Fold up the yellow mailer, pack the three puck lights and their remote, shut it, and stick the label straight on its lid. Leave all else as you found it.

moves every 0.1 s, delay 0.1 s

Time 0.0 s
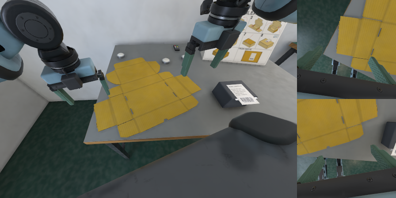C552 R543550320500600501593500536110e615515302 L450569305500600500593500536110e392524255 E479552

hold
R500498500e499504503 L500497500e500503501
R500492500e497508507 L500491500e501506502
R500484500e496506508 L500484500e503504502
R500478499e494502508 L500478500e504498502
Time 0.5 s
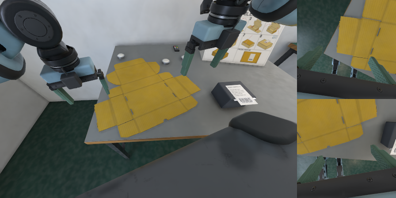C552 R543549320500600501593500536110e614518304 L450568306501600500593500536110e392527256 E479552

R500474499501500500500e492499508 L500474500501500500500e505494502
R500475500e493495506 L500475500e505491501
R500476500e494490504 L500476500e505488500
R500477500e495488502 L500477500e505486500
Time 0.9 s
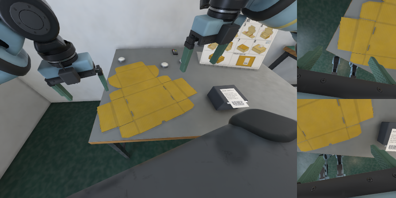C552 R542547323500600502593500535110e610527310 L449566308501600501593499536110e393534259 E479552

R500478500e497485500 L500477500e505485500
R500480500e498483499 L500480500500500501500e505487500
R500483500e499484498 L500483500e504489499
R500483500e500484498 L500484500e504490498
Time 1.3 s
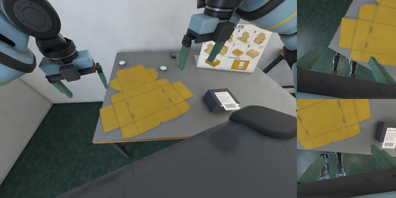C552 R541547325500600502594500535110e608530313 L448566311500600501593500536110e394537261 E479552

R499483500e500483497 L500484500e505490498
R499485500e501482496 L500485500e506491497
R500491501499500500500e502485495 L500491500499500499500e506495497
R500498501 L500499500e504504499
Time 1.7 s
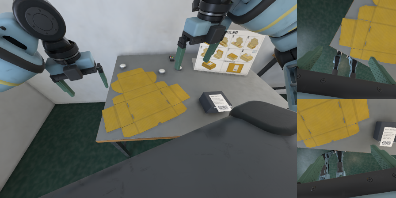C552 R539550329500600502593500536110e606532316 L446569315500600501593500536110e394543265 E479552

R500502501 L500504500e502507501
hold
hold
hold
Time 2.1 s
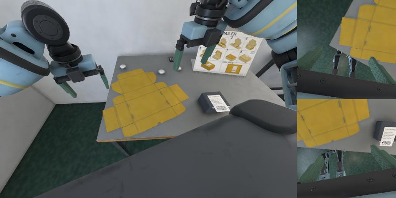C552 R539552330500600501593500536110e606532315 L446571315501600500593499536110e395546265 E479552

R485498503501500508500e503495497 L489492489502500501494e486488489
R469496506503499518497e505496496 L478485477505500502487e470476475
R453488508505499529500e506503497 L471479468507500503500e463467464
R443480509505499537500e506511497 L469479464507500503493e463464457
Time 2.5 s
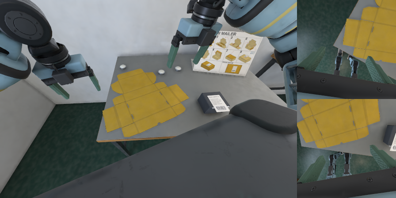C552 R530551332482598503592515537107e607531315 L440568309498600505593500536097e389541260 E479552

R443468507503500541497 L468477464508500503500e466461450
R447460501499501541495 L468479465507500503495e471466448
R453450493493502541500 L472481469506500503500e478480455
R459444488487503541500 L478484475505500502500e486493466
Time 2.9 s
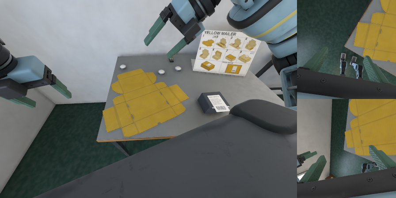C552 R507537334431572505569563536102e608536314 L426558294494599516593500536085e374526239 E479552

R468441486480503538500 L487490486e493498482
R477442485474503534497 Le498499494
R485445487471503530500
R491449489469502527500
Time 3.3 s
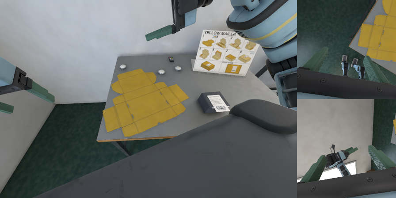C552 R494513328404527495527596508099e608541315 L421555289493598519593500536085e370524230 E479552

R495453492466501524500
R497454496463500521500
R500458502461499519500
R502462506461499518497e502495499
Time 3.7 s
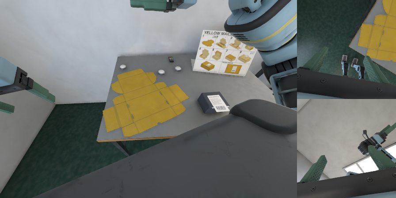C552 R492491326401486493491587452099e607544315 L422555289493598519593500536085e370524230 E479552

R504468510463498516500e506490497
R504474512464498514500e507486496
R504479515464498513500
R504481518463498513500
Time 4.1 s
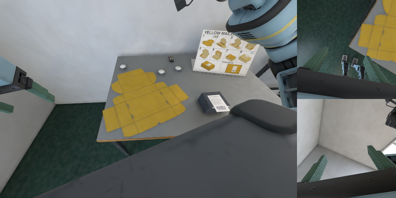C552 R494480330406466503479552417096e609539314 L422555289492598519593500536085e370524230 E479552

R505485522461497513500
R505489524460497513497
R505496527459497513500
R505500528458498514500
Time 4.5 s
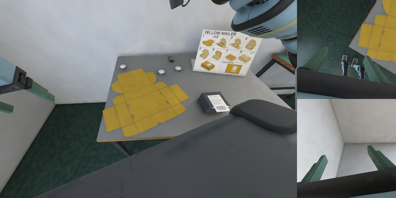C552 R496474339414454522479493403093e612529311 L422555289492598519593500536085e370524230 E479552

R504505528459498513500
R503509526461498512500
R503515525462499513500
R503519524462500513500
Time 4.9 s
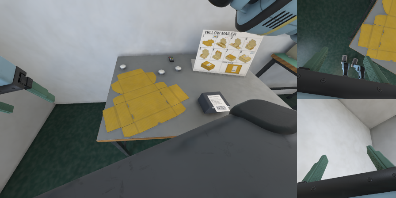C552 R498477351422459547489435425093e612523310 L422555289492598519593500536085e370524230 E479552

R503521522463501512497
R503523519465502512500
R503529517464503512500
R503534515461504513500
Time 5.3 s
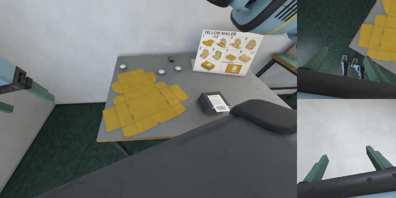C552 R499488361431478569507403476090e610523311 L422555289492598519593500536085e370524230 E479552

R503537512460505514500
R504541509460507513500
R505541504463508511500e495499503
R505540500465509510500e495496502
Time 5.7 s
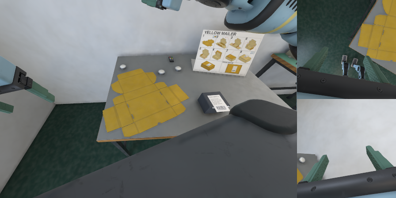C552 R501505365439509579527409531090e607523313 L422555289492598519593500536085e370524230 E479552

R505543495464511510500
R507546490462514510497
R509547485462516509500
R510547480462518507500
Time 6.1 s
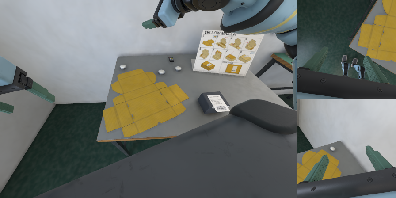C552 R504525361450544575549443566087e605523315 L422555289492598519593500536085e370524230 E479552

R512545474463519505500e491497503
R514542469464521503500e492496503 Le500497499
R516539464466522500500e492497503
R517537461466523498500e491498504 Le499500500
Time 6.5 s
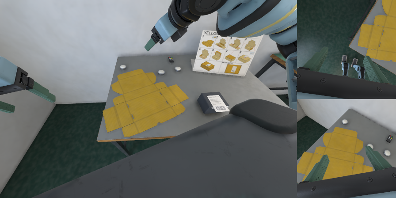C552 R509542351465573558570479568087e602523316 L422556289493598519593500536085e370524230 E479552

R519528458468524496500
R520525456471523493500
R517516463477519493500
R512510473484514494500
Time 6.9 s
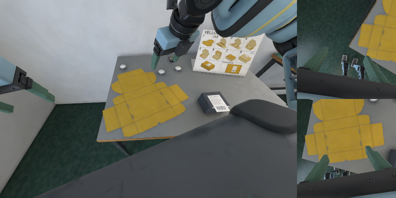C552 R517553332486595529589499545087e599522317 L422555289493598519593500536085e370523230 E479552

R506504485491507496500 L500500500
R502501495497502498500
hold
hold
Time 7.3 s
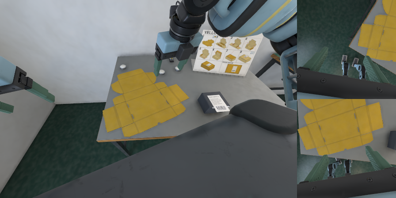C552 R520555327493598519593500536087e597521318 L422555289493598519593500536085e370523230 E479552

B500499500
B498495501
B496490502
B495485502
B493480502
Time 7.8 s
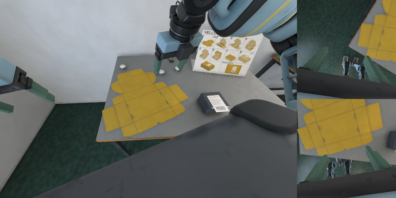C552 R520555327493598519593499536087e599521318 L422555289493598519593500536085e371523230 E479552

B491476503
B490472504
B489469505
B488466505
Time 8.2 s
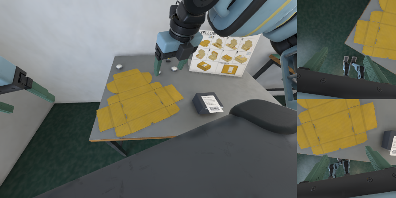C552 R520555327493598519593500536087e598521318 L422555289493598519593500536085e370523230 E479552

B487464506
B487463506
B487463505
B487463505
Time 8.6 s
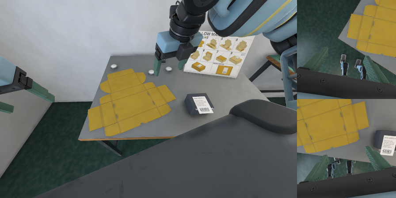C552 R519555327493598519593500536087e597521318 L422555289493598519593500536085e370523230 E479552

B487464505
B488466505
B488469505
B490472505
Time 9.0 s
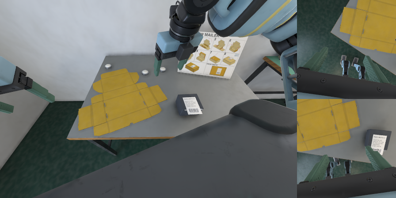C552 R519555327493598519593500537087e597521318 L422555289492598519593500536085e370523230 E479552

B491475504
B493479503
B494484502
B496489501
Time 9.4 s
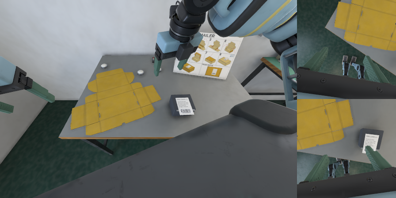C552 R519555327493598519593500537087e597521318 L422555289492598519593500536085e370523230 E479552

B498495501
hold
hold
hold
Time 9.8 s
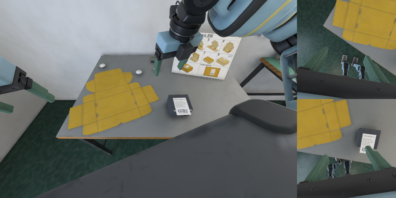C552 R519555327493598519593500537087e597521318 L422555289492598519593500536085e370523230 E479552

hold
hold
R490508497500492499496 L502508511500500498492
R478517495500484498493 L504518522500500496481
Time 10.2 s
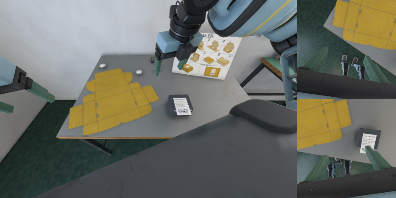C552 R519555327493598519593500537087e597521318 L422555289492598519593500536085e370523230 E479552

R470525494499478497500 L506525530500500494500
R467528493499474496496 L507528534501500493488
R465531492499471496500 L508531537501501493500
R464532491499470496496e467513511 L508533538501501493488
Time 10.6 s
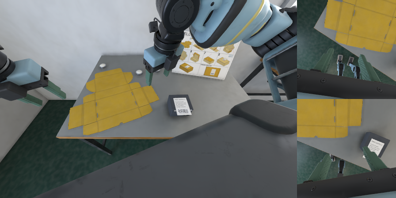C552 R508565324492598516578496563076e587525323 L424564301500598519593493536054e372529236 E479552

R464534491500470496500e465513509 L508535538501500492500e509518518
R465535491500470496496e464515507 L508536538501500492487
R466536491499470496500e464517505 L508536537502501492500
R468539492499470496497e466521504 L508539535501501492488
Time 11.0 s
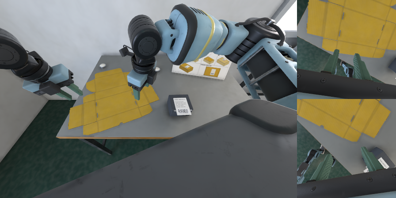C552 R493579321492599512542493590068e572531327 L428579317511597520592482535029e376537245 E479552

R470538493499470496500e466519501 L507538532501500492500
R473538493499471496497e471519500 L507539529501500493492
R478536494500473497500e475517498 L506537524502500493500
R484537495500476497500e480518498 L505538518501500494493
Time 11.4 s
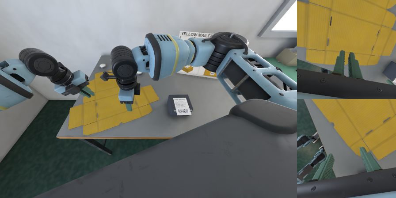C552 R479595318495600507498493600062e557540328 L431596331523595520589471535007e382547252 E479552

R489532498500479498500 L503532512502500495500
R494529498499482498500 L502530506501501495500
R498516499500489499500 L500516504
R500505499500496500497 L500506501
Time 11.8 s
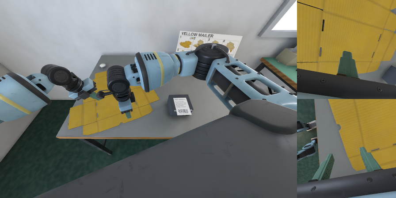C552 R474610316498600505466495594062e551547327 L433610336531593522587463534000e385556254 E479552

R500500500500500500497 L501500500
hold
hold
hold
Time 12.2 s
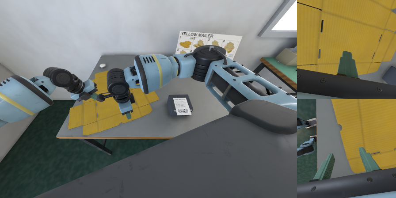C552 R474611316498600505463495593059e550548327 L433612337531592522587463534000e385557254 E479552

R495507501 L503508507500500499500
R491516501501500500500 L507517514501500497500
R489522501 L509523517501500496500
R489523501501500501500 L508524517501500497500
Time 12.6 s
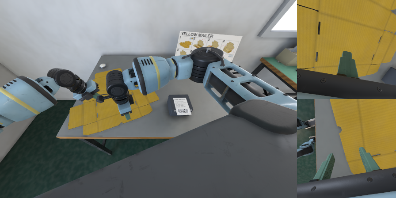C552 R472615317498600505463495593059e548549326 L434615340533592522586461533000e388559256 E479552

R491523501 L507525515501500497500
R493524500501500500500 L507527513501500497500
R495523501501500500500e493509496 L505527510501499497500
R496522501 L504526507501499497500
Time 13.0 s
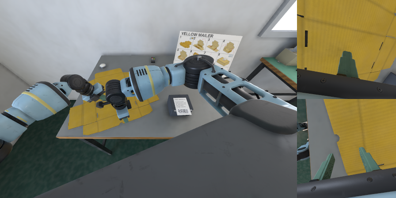C552 R468626317498600506463493593059e543556324 L438628347538589523583456533000e397568261 E479552

R498518501 L502521504501500497500
R499514500501500500500 L501517500
R497508508 L502516497500500500500
R494504515501500501500 L503516494e496504496
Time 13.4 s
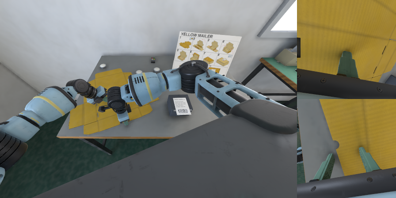C552 R467633318498600508463492593059e541559324 L438632349542587525582452532000e398570262 E479552

R494503518 L504516492
R495502516503501501500 L505516491
R496500513
R496496512504501502497 L505516491
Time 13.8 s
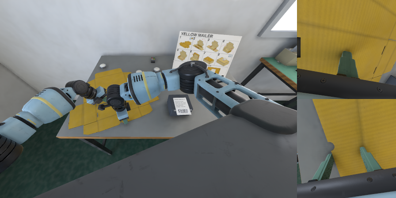C552 R466633320499600506463494593063e541559323 L438632349541587528581451532000e396570260 E479552

R497493512
R496489512
R496485512506501503500
R495481512510501504500
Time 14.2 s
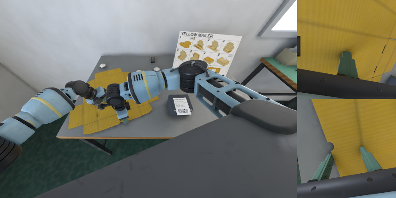C552 R466630321498600507463493592064e541557324 L438632348541587528581451532000e396570260 E479552

R495477513514501507506e505481505
R494475514517501508500
R494475516518501508500 L504516493
R497480509515500506497 L503516495
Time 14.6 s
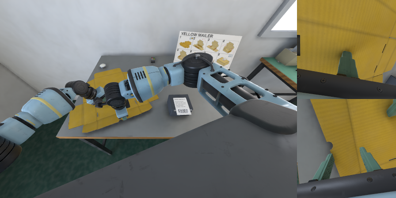C552 R464621325490596527465471589060e543550325 L438632348541587528581451532000e396570260 E479552

R502486494510500504500 L502516497
R506496480506500502494 L501516500
R508512476 L501515501
R508526479501500500494 L500513502
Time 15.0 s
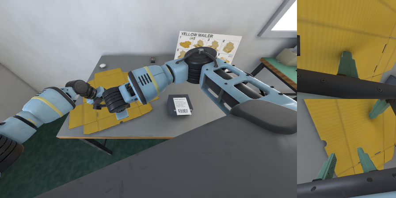C552 R465616322485591539467458584051e543549326 L438632349542587526581451532000e397570261 E479552

R505530489
R500525500
R495514512499500500500e499503499
R493504519
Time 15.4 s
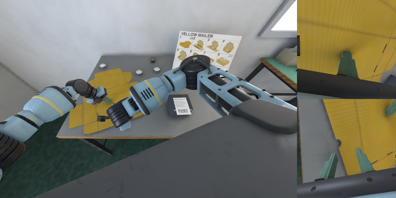C552 R467627316485590540467457584045e542556325 L438632349542587525581452533000e398569262 E479552

R492493520499500500500
R493486518498500499500
R493480520496500500500
R493480523494499500500
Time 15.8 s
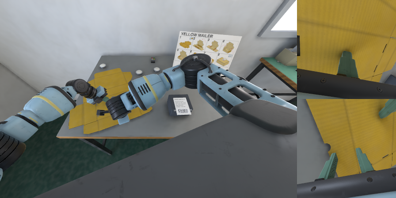C552 R465625323485591539466459585045e542553325 L438632349542587525581452533000e398569262 E479552

R493484529492498501500
R492490533490498503500
R493499535489498504500e508501501
R493508535488498504500e504506500
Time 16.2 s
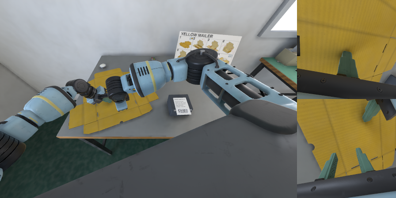C552 R461617336482595526465469589045e546550326 L438632349542587525581452533000e398569262 E479552

R493513530489498503500
R493516523490498502500
R494513516492499501500
R497510510495500499509
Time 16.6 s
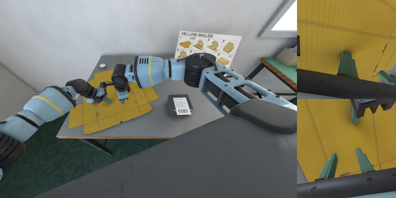C552 R459621346478597512464481591045e545554325 L438632349542587525581452533000e398569262 E479552

R500501501
R502491494499500499512
R506489489497500499500
R508493483494500498490
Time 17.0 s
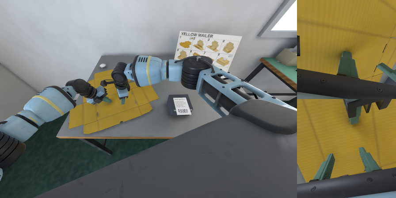C552 R459621347479598507463486592060e543555325 L438632349542587525581452533000e398569262 E479552

R509501476492500497500
R511506473492500496470e507501501
R511508474494500497500e508501501
R510506479496500498474e509501501 L500511501
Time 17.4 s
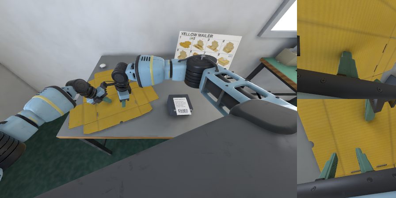C552 R463621336483599497463496593036e547554326 L438632349542587525581452533000e398569262 E479552

R506505488 L499503501
R502503497499500500486 L497492500
L491477497
L486466493
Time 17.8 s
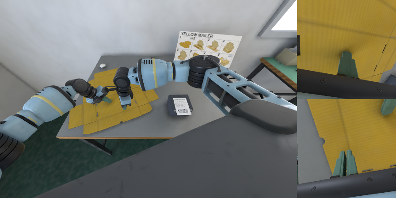C552 R466622330484599494463500593000e550555325 L438631348541588524582452533000e397569261 E479552

L489476493
L496492497
R500501501
hold
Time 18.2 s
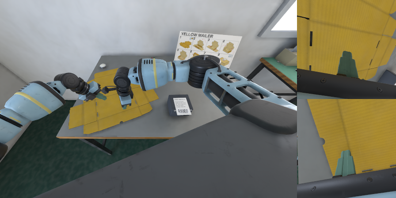C552 R466622330484599494463500593000e550555326 L434621346541588524582453533000e392565258 E479552

hold
hold
R499501500
hold
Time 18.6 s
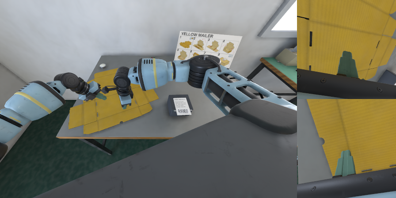C552 R466622330484599494463500593000e550555326 L434621346541588524582453533000e392565258 E479552

hold
R500501499 L499501499
hold
L500501500
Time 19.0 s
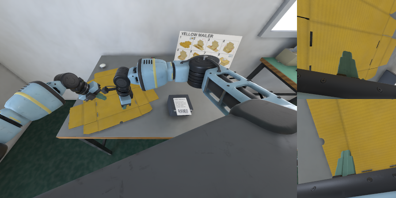C552 R466622330484599494463500593000e549555325 L434621346541588524582453533000e392565258 E479552

R501494499501500498519 L500493498500500501500
R504482497503500496500 L499478495498500504500e493483500
R508474491505500494540 L498472488498500506500e488478497
R515476483505500493527 L498480477497500507500
